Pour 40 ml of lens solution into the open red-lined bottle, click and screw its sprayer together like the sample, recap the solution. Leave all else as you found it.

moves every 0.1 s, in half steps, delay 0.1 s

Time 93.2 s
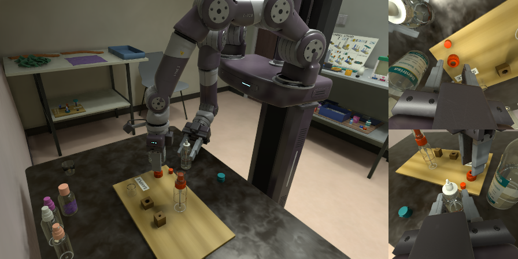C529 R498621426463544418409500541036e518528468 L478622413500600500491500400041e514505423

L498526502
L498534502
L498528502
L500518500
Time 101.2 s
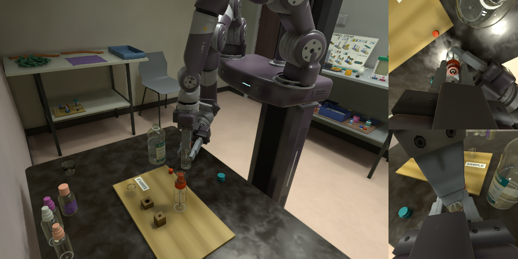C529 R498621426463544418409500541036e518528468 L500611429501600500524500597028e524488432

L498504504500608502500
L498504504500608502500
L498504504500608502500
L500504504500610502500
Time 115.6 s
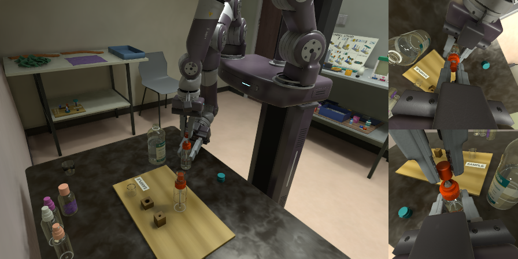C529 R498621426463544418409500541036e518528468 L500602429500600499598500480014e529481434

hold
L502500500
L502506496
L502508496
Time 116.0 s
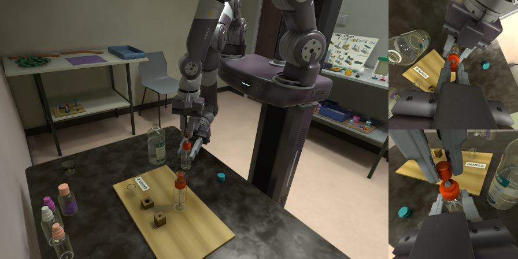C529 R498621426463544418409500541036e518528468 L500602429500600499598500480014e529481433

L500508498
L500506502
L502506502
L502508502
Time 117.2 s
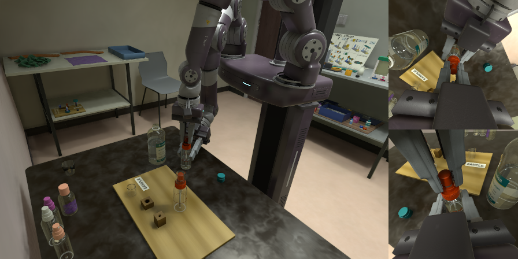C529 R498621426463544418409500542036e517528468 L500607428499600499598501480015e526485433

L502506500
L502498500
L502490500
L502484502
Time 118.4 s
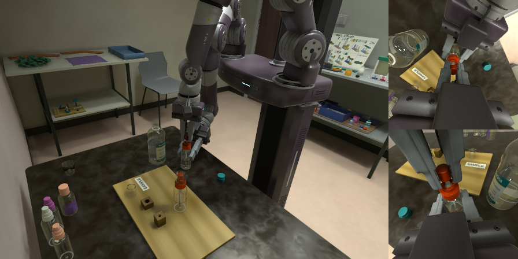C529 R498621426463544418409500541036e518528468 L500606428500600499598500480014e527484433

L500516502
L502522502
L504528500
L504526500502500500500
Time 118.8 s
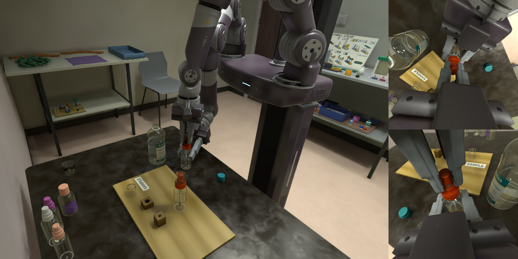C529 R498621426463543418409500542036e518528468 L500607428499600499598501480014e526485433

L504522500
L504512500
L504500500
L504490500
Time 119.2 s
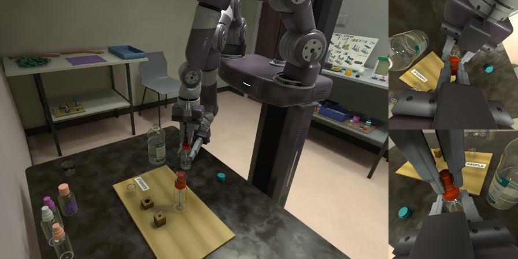C529 R498621426463544418409500542036e518528468 L500608428499600500598501480014e526485432

L502482500
L502482502
L502490502
hold
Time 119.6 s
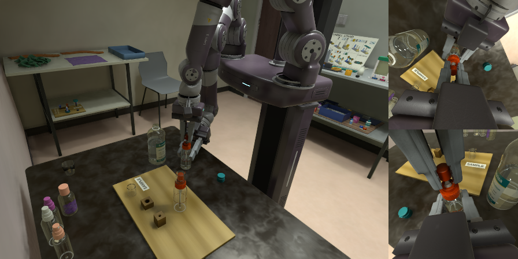C529 R498621426463543418409500541036e518528468 L500605428499600500598501480014e527483433

hold
hold
L502504502
L502510502
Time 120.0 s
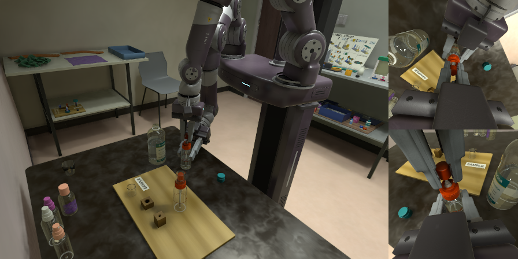C529 R498621426463544418409500541036e518528468 L500605428499600500598501480014e527483433

L502514502
L502516500
L502520500
L502528500
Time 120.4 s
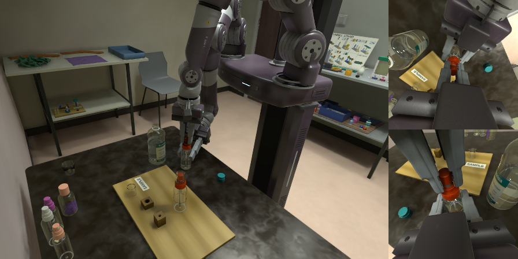C529 R498621426463544418409500541036e518528468 L500607428499600500598501480014e526485432

L502528500
hold
L502516502
L502502500
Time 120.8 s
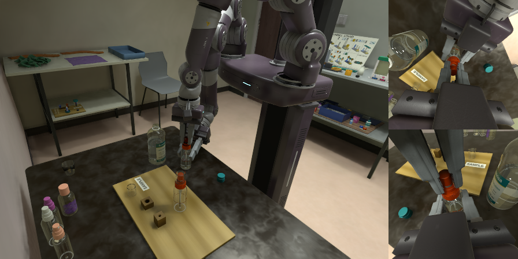C529 R498621426463544418409500542036e517528468 L500608428499600500598501480014e525486432

L504492500
L502482502
L502480502
hold
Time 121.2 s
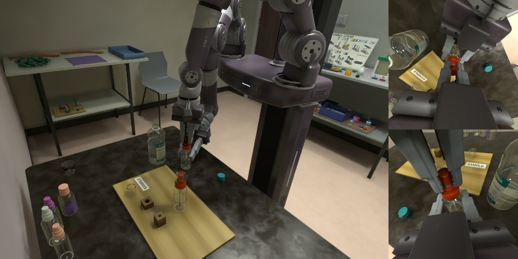C529 R498621426463544418409500541036e518528468 L500606428499600500598501480014e527484432

hold
hold
L500502502
L500504502
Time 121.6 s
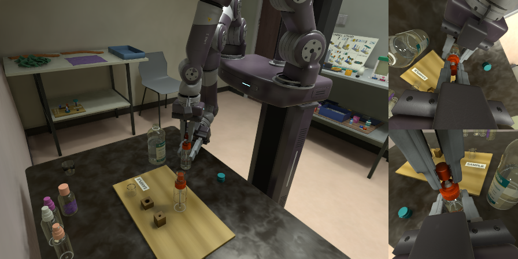C529 R498621426463544418409500541036e518528468 L500605428499600500598501480014e527483433

L500506502
L502506502
L502506502
L502504500
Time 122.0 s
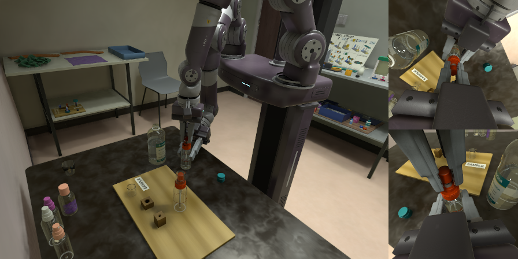C529 R498621426463544418409500541036e518528468 L500607428499600500598501480014e526484433

L502506500
L502508500
hold
hold
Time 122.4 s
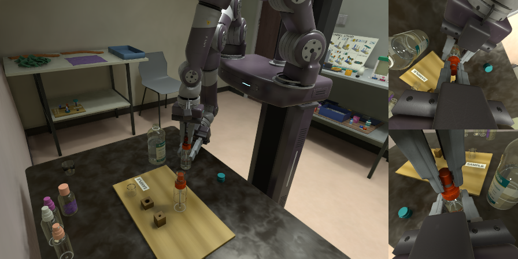C529 R498621426463544418409500541036e518528468 L500607428499600500598501480014e526485432

L502504502
L502502502
hold
hold
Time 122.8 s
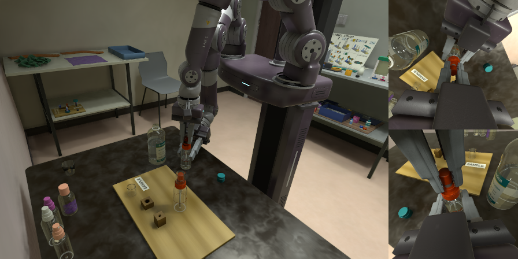C529 R498621426463544418409500541036e518528468 L500607428499600500598501480014e526485432

L502502504
hold
hold
hold
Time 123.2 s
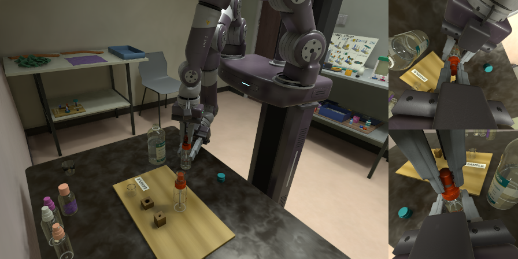C529 R498621426463543418409500541036e518528468 L500607429499600500598501480014e526485433

L504502502
hold
hold
hold
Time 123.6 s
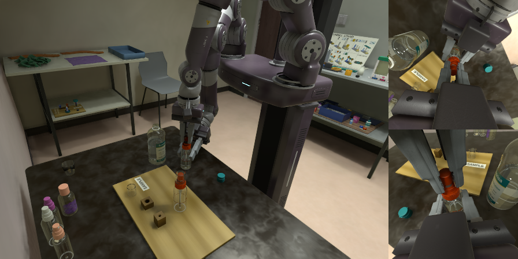C529 R498621426463543418409500541036e518528468 L500607429499600500598501480014e526485433

hold
hold
hold
L504504500
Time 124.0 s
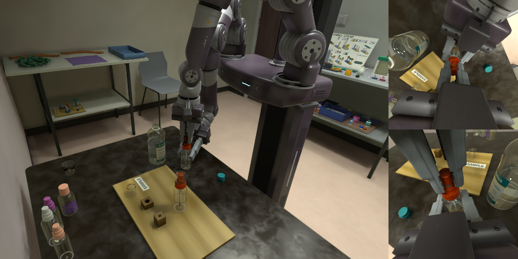C529 R498621426463543418409500541036e518528468 L500607429499600500598501480014e526485433

hold
hold
L502504498
hold
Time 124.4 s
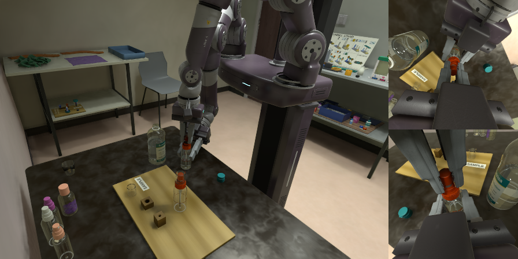C529 R498621426463544418409500541036e518528468 L500607429499600500598501480014e526485433

hold
hold
hold
L502502498
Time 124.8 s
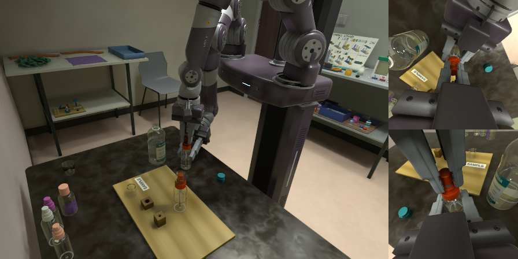C529 R498621426463544418409500541036e518528468 L500607429499600500598501480014e526485432

hold
hold
L504502500
hold
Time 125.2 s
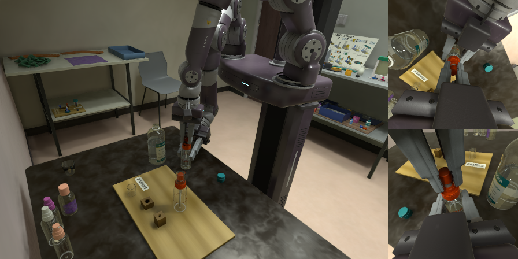C529 R498621426463544418409500541036e518528468 L500607428499600500598501480014e526485432

L502502500
hold
L500504500
L500504502
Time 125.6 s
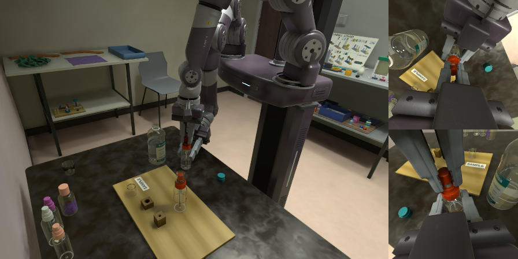C529 R498621426463544418409500541036e518528468 L500607428499600500598501480014e526485432

hold
hold
L502502502
hold
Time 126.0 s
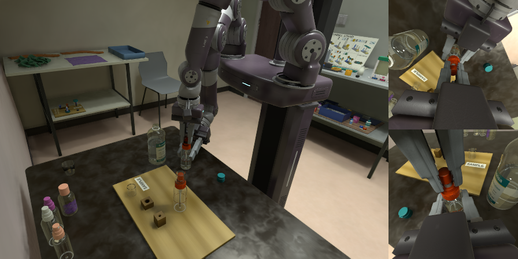C529 R498621426463544418409500541036e518528468 L500607428499600500598501480014e526485432

L504502502
hold
hold
L502504500
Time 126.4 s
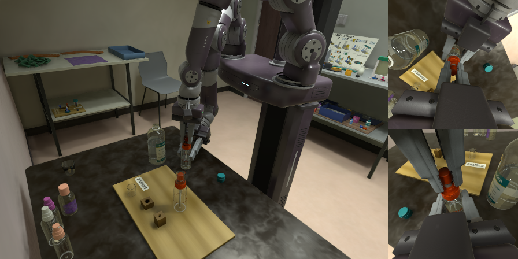C529 R498621426463543418409500541036e518528468 L500607428499600500598501480014e526485432

hold
hold
L502506500
L502510500
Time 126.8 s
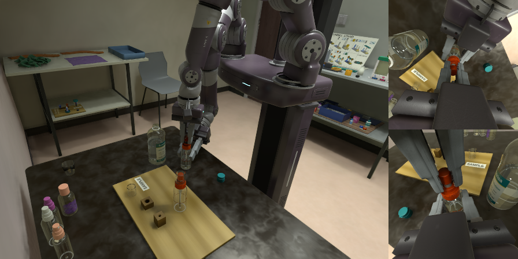C529 R498621426463544418409500541036e518528468 L500607428499600500598501480014e526485432

L502516500
L502520500
L502524500
L502526500
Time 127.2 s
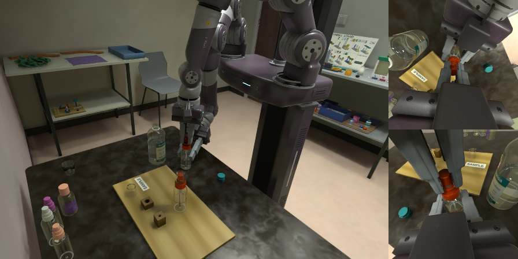C529 R498621426463544418409500541036e518528468 L500608428499600500598501480014e526485432

L502526500
hold
hold
hold
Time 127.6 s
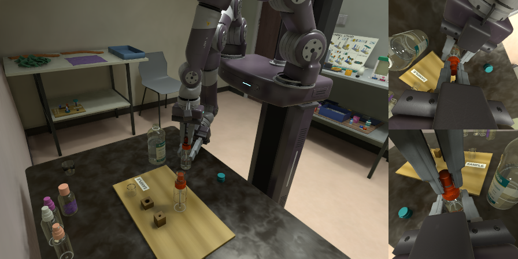C529 R498621426463544418409500542036e517528468 L500608428499600500598501480014e525486432

L502520500
L502514500
L502508500
L502504500
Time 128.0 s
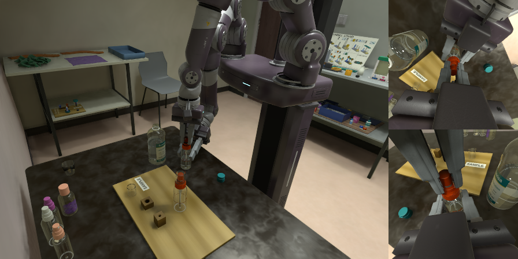C529 R498621426463544418409500542036e518528468 L500608428499600500598501480014e526486432

L502502500
hold
hold
L502500500500500500510
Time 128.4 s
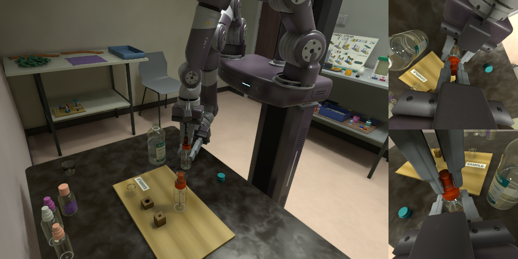C529 R498621426463544418409500541036e518528468 L500608428499600500598501480014e526485432

L502500500500500500507
L502500502
L502498502
L502494502
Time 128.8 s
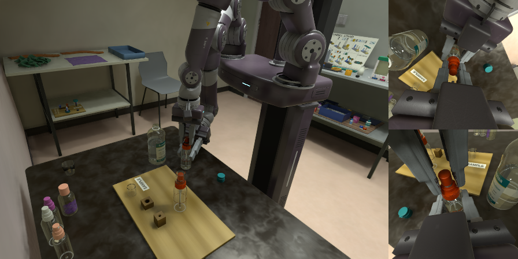C529 R498621426463544418409500541036e518528468 L500608428499600500598501480021e526485432

L500490500
L500488500
L502488502
hold
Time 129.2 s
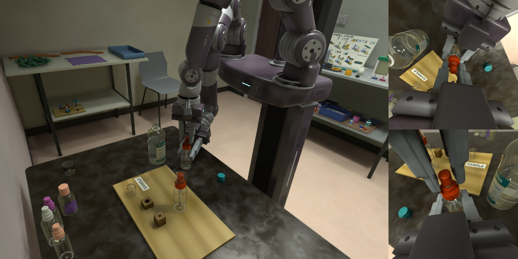C529 R498621426463544418409500541036e518528468 L500606428499600500598501480021e527484432

hold
hold
L500498500500500500479
hold
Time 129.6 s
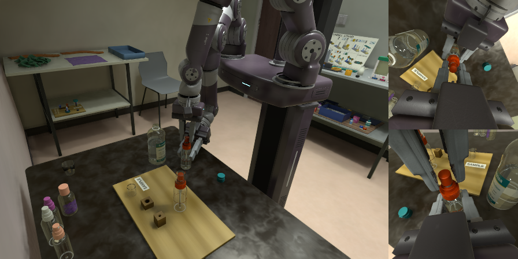C529 R498621426463544418409500541036e518528468 L500606428499600500598501480021e527483432

hold
L502500502
hold
hold
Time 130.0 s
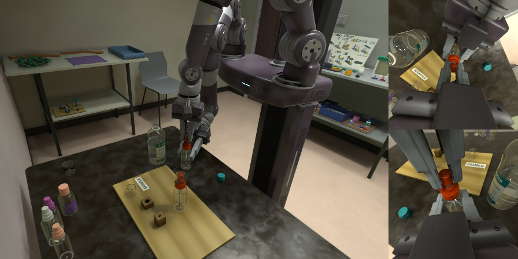C529 R498621426463544418409500541036e518528468 L500605428499600500598501480014e527483432

hold
hold
L502506500
L502514500
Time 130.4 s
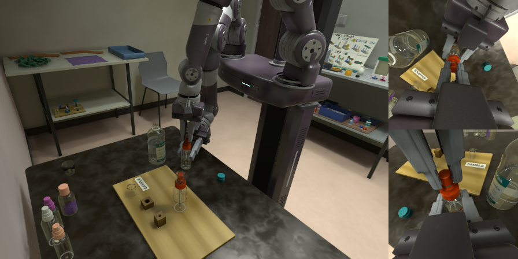C529 R498621426463544418409500541036e518528468 L500605428499600500598501480014e527483432

L502522502
L502530500
L502532500
hold
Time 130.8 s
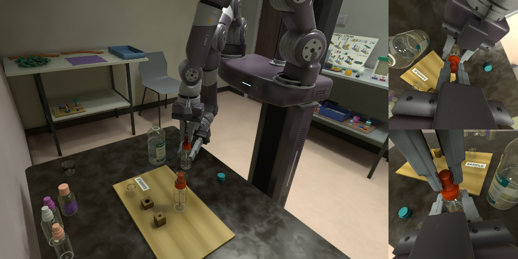C529 R498621426463544418409500542036e517528468 L500606429499600500598501480015e526484432

L502522498
hold
L502514498
L502504498
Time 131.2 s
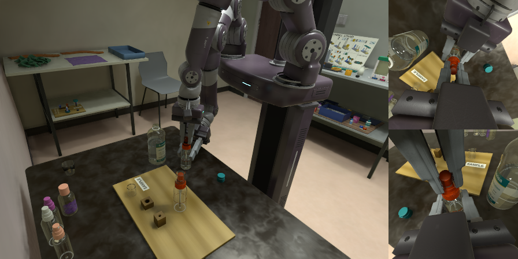C529 R498621426463544418409500542036e517528468 L500608429499600500598501480014e526485432

L502496498
L502488500
L502484502
L502486500
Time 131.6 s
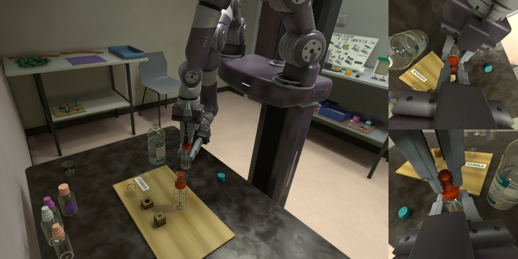C529 R498621425463544418409500541036e518528468 L500607428499600500598501480014e526485432

L502494500
Le486492501
L500498502
hold
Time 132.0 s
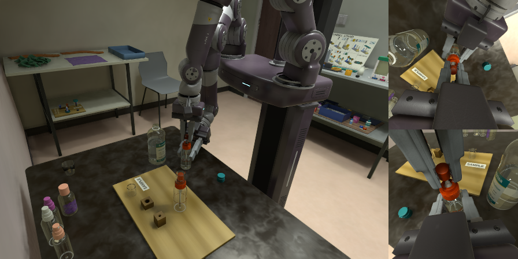C529 R498621425463544418409500541036e518528468 L500605428499600500598501480014e527483432

hold
L502502502
L502506502
L502508502
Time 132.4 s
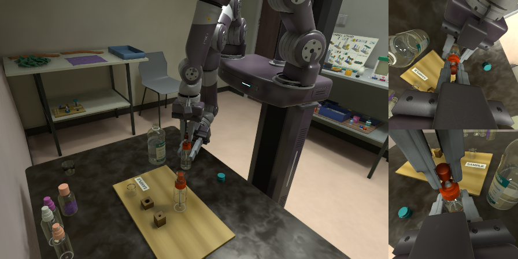C529 R498621425463544418409500541036e518528468 L500605428499600500598501480014e526483432

L500508502
L500506502
L502508502
L502512502
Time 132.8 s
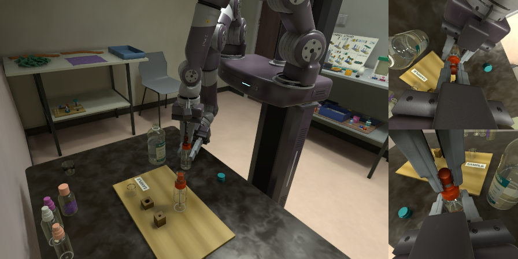C529 R498621426463543418409500541036e518528468 L500607428499600500598501480014e525484432

L502514500
L502514500
hold
L504512500
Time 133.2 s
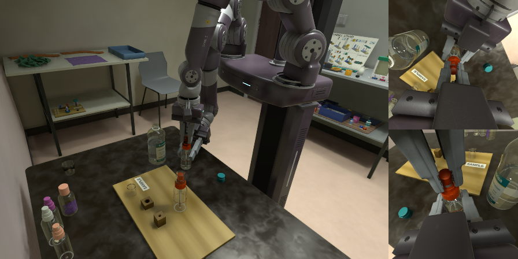C529 R498621426463544418409500541036e518528468 L500607429499600500598501480014e525484432

L502508500
hold
hold
L504514500
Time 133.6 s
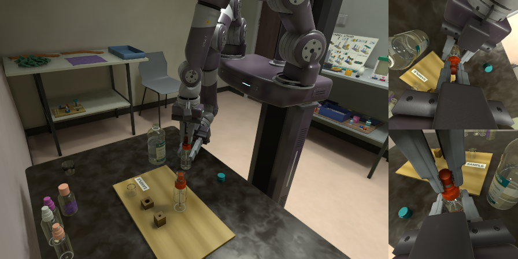C529 R498621426463544418409500541036e518528468 L500607429499600500598501480014e525484432

L504520500
L504526500
L502528500
L502528500
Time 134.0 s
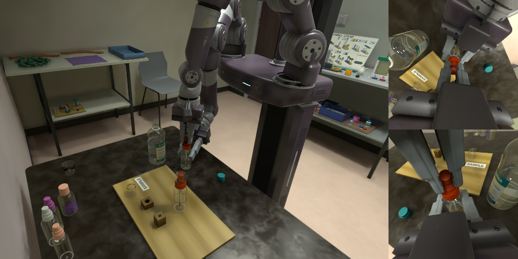C529 R498621426463544418409500542036e517528468 L500608428499600500598501480014e525485432

hold
L502522500
L502516500
L502510500
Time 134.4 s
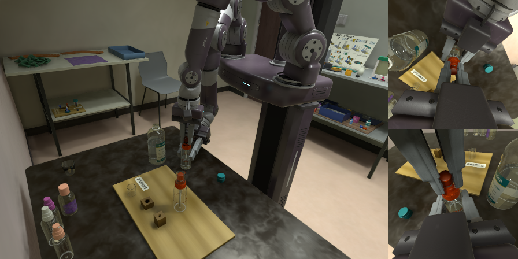C529 R498621426463544418409500542036e517528468 L500608429499600500598501480014e525485432

L502504500
hold
hold
L502502500498500500510
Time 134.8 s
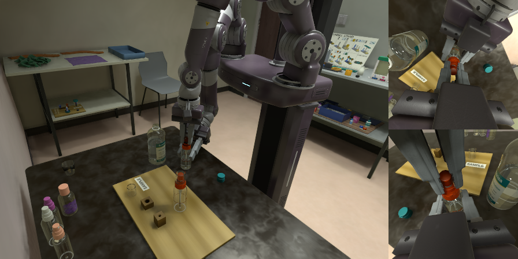C529 R498621426463544418409500541036e518528468 L500608428499600500598501480014e525485432

L502500500498500500508
hold
L500496502
L502490502
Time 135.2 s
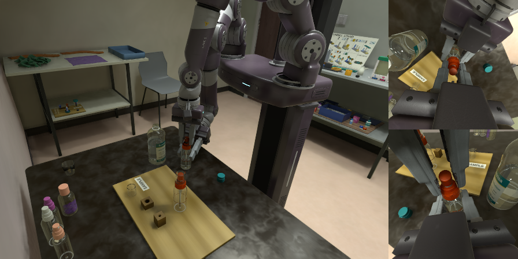C529 R498621425463544418409500541036e518528468 L500608428500600500598500480022e525485432

L502484502
L500478500
L502476500
L502478502
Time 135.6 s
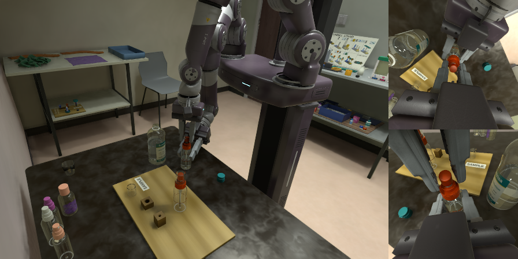C529 R498621425463544418409500541036e518528468 L500605428499600499598501480022e526483433

L500482502
hold
hold
hold
